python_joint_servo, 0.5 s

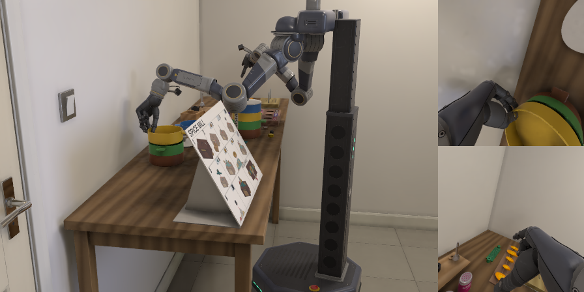R joints 54 25 -46 116 -26 -83 63, 503 -418 249, 52 -23 -82, 29 -86 43, 72, tips 15 -13 123, 15 106 124, 7 44 74, -10 40 66, -22 39 60. L joints 52 57 -54 65 24 -84 -22, 543 501 118, -33 49 -80, -91 4 40, 0, tips 16 -38 124, 24 -54 126, 6 -51 125, -10 -43 56, -22 -42 51. Torso joints 690. Base. Camera -431 2070 596, 38 -88 -28, -92 -40 0
right.servo_j([0.940, 0.439, -0.805, 2.029, -0.447, -1.447, 1.106])
right.gripper.move(0.072)
right.move_thumb(0.015, -0.013, 0.123)
right.move_index(0.015, 0.106, 0.124)
right.move_middle(0.007, 0.044, 0.074)
right.move_ring(-0.010, 0.040, 0.066)
right.move_little(-0.022, 0.039, 0.060)
left.servo_j([0.907, 1.001, -0.945, 1.135, 0.413, -1.466, -0.381])
left.gripper.move(0.000)
left.move_thumb(0.016, -0.038, 0.124)
left.move_index(0.024, -0.054, 0.126)
left.move_middle(0.006, -0.051, 0.125)
left.move_ring(-0.010, -0.043, 0.056)
left.move_little(-0.022, -0.042, 0.051)
torso.move(0.690)
base.move(0.000, 0.000, 0.000)

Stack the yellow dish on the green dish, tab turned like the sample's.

right.servo_j([0.941, 0.438, -0.805, 2.030, -0.447, -1.447, 1.105])
right.move_thumb(0.016, -0.013, 0.123)
right.move_index(0.016, 0.106, 0.124)
right.move_middle(0.006, 0.044, 0.074)
right.move_ring(-0.010, 0.041, 0.066)
right.move_little(-0.021, 0.039, 0.060)
left.servo_j([0.906, 0.990, -0.949, 1.126, 0.406, -1.454, -0.382])
left.move_thumb(0.014, -0.050, 0.120)
left.move_index(0.022, -0.044, 0.122)
left.move_middle(0.006, -0.050, 0.125)
left.move_little(-0.022, -0.041, 0.051)
